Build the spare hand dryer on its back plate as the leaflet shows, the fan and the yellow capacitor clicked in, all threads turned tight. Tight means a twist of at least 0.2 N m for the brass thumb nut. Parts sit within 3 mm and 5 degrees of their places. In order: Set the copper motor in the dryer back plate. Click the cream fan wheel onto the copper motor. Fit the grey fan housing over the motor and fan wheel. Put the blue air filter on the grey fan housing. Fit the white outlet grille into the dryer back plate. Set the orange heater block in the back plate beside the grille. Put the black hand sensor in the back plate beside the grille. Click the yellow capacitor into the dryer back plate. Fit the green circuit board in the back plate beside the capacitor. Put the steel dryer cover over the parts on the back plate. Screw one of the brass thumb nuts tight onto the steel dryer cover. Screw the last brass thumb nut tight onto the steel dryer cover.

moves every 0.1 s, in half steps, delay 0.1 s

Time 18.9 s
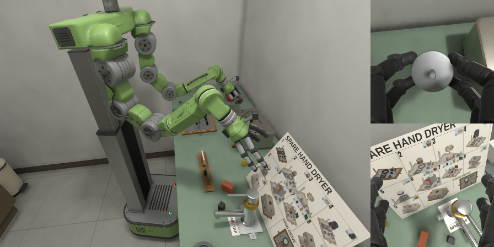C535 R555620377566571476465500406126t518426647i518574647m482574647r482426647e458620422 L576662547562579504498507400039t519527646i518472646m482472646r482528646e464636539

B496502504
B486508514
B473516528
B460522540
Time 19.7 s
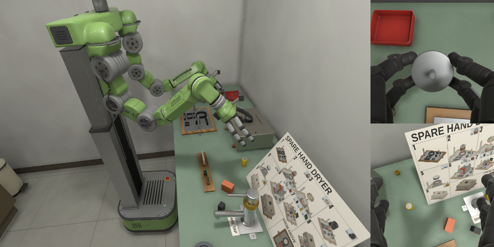C535 R550619413569570485480500402126t518426647i518574647m482574647r482426647e448620443 L546661584560579513513507401039t519527646i518472646m482472646r482528646e437636559

B478512523
B492504509
hold
hold
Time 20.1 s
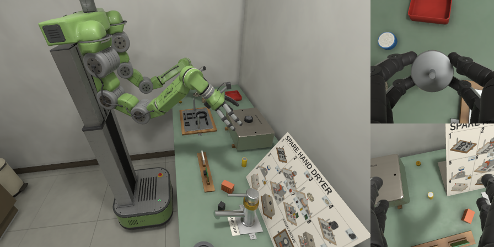C535 R545619431570570490487500401126t518426647i518574647m482574647r482426647e442620453 L529661601559578518520507402039t519527646i518472646m482472646r482528646e423635568

hold
hold
hold
hold
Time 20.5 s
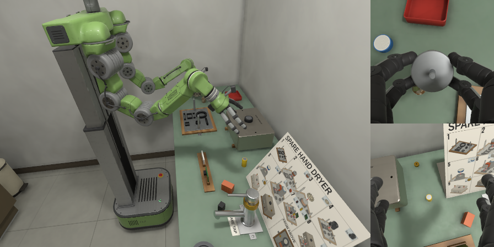C535 R547620430570571491487500401126t518426647i518574647m482574647r482426647e442620453 L531662600559579518520507402039t519527646i518472646m482472646r482528646e422636568

hold
hold
hold
L506496478500500502500
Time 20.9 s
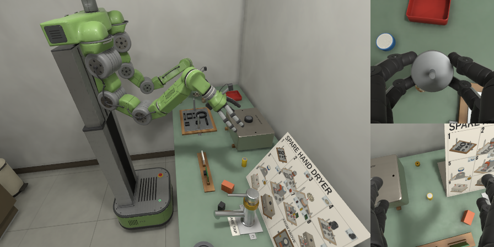C535 R546619430570571491487500401126t518426647i518574647m482574647r482426647e442620453 L530662601559579518520507402039t519527646i518472646m482472646r482528646e423636568

L511494461498502504500
L515494441496504506500
L516498425495504508500
L505502406491506509500
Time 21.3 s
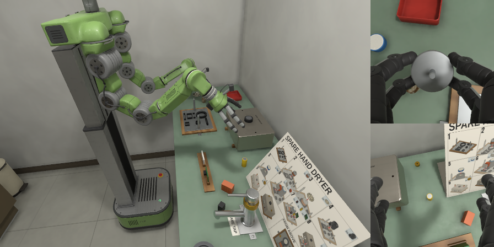C535 R546620430570571491487500401126t518426647i518574647m482574647r482426647e442620453 L533662591556581515518506402039t519527646i518472646m482472646r482528646e426634566

L490506395489508509500
L464512393489510513500
L442516399491510519500
L426516412494508526500
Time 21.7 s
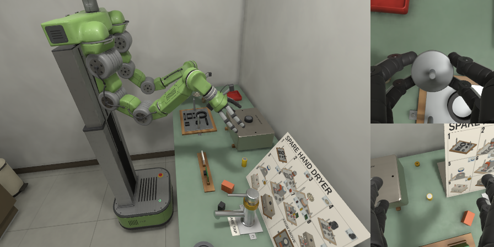C535 R547620430570571491487500401126t518426647i518574647m482574647r482426647e442620453 L531664572551586508513501401039t519527646i518472646m482472646r482528646e425634563

L426520422498506530500
L438530439498504526500
L455542456496504520500
L476546478i501524492m501525492r501476493
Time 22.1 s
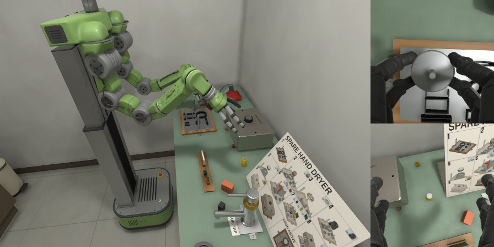C535 R546620430570571491487500401126t518426647i518574647m482574647r482426647e442620453 L517669555535594504509501400039t519527646i518472646m482472646r482528646e421633559

L490542493
L496524500
L496504502500500500500
hold
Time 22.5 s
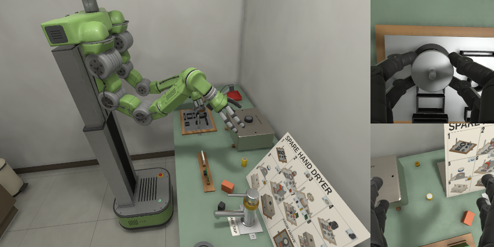C535 R547620430570571491487500401126t518426647i518574647m482574647r482426647e442620453 L514678552531595502508500400039t519527646i518472646m482472646r482528646e420635559

Li501524492m501525491r501476492
hold
hold
hold
L498496502
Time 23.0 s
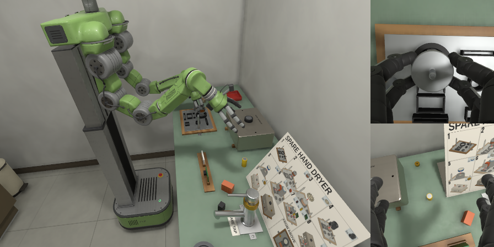C535 R546620430570571491487500401126t518426647i518574647m482574647r482426647e442620453 L514678552530595502508500400039t519527646i518472646m482472646r482528646e420635559

hold
L498496502
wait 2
L498500502i501524492m501525491r501476492
L498504502i501524492m501525491r501476492
L498506502500500502500i501524492m501525491r501476492
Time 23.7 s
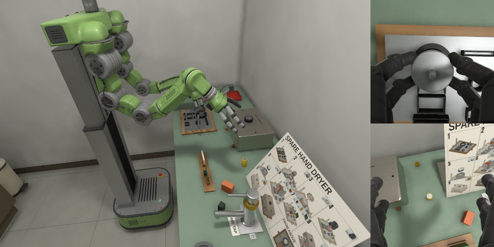C535 R546620430570571491487500401126t518426647i518574647m482574647r482426647e442620453 L514679552530595502508500400039t519527646i518472646m482472646r482528646e420635559

L498506500i501524492m501525491r501476492
L498508500i501524492m501525491r501476492
L498508500i501524492m501525491r501476492
L498508502i501524492m501525491r501476492
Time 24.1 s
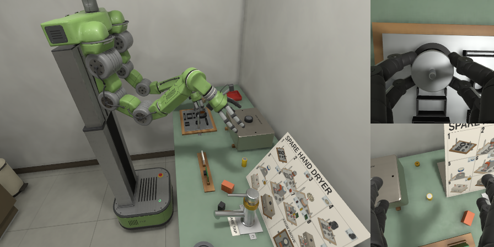C535 R546620430570571491487500401126t518426647i518574647m482574647r482426647e442620453 L514681552529596502508500400039t519527646i518472646m482472646r482528646e420635559

L498506502i501524492m501525491r501476492
L496508500i501524492m501525491r501476492
L496508500i501524492m501525491r501476492
L498508500i501524492m501525491r501476492
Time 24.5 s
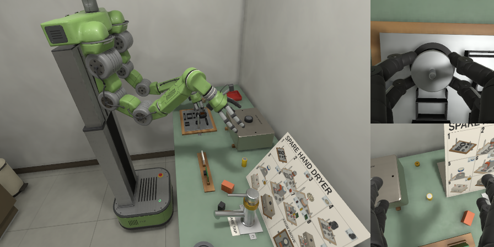C535 R546620430570571491487500401126t518426647i518574647m482574647r482426647e442620453 L514684552529596502508500400039t519527646i518472646m482472646r482528646e419635559

L498508502t499483495i501524492m501525491r501476492
L498508502i501524492m501525491r501476492
L498506500i501524492m501525491r501476492
L496504500i501524492m501525491r501476492
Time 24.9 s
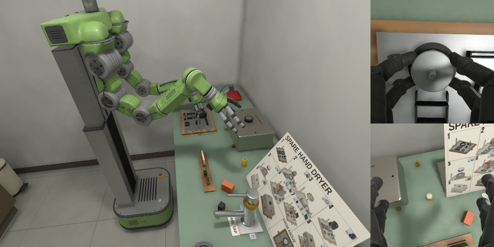C535 R546620430570571491487500401126t518426647i518574647m482574647r482426647e442620453 L514686552529596502508500400039t518527646i518472646m482472646r482528646e419636559

Li501524492m501525491r501476492
L496500502i501524492m501525491r501476492
Li501524492m501525491r501476492
Li501524492m501525491r501476492
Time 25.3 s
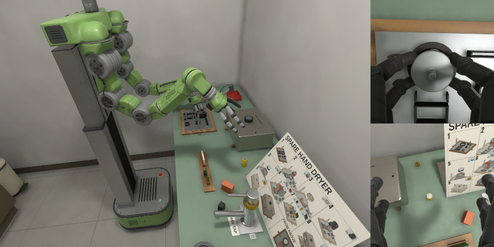C535 R546620430570571491487500401126t518426647i518574647m482574647r482426647e442620453 L514686552530595502508500400039t518527646i518472646m482472646r482528646e419636559

Li501524492m501525491r501476492
L498496502i501524492m501525491r501476492
Li501524492m501525491r501476492
Li501524492m501525491r501476492
Li501524492m501525491r501476492
L498500500t500487496i501520494m501520493r501480494
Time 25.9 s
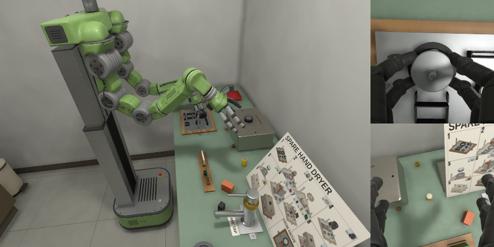C535 R546620430570571491487500401126t518426647i518574647m482574647r482426647e442620453 L514686552529596502508500400039t518528646i518472646m482472646r482528646e419636559

Lt500495499i500508498m500508498r500492498
Lt500501500i500499500m500499500r500501500
Lt500501500m500499500r500501500
Lt500502500i500499500m500499500r500502500
Lt500502500i500499500m500498500r500502500
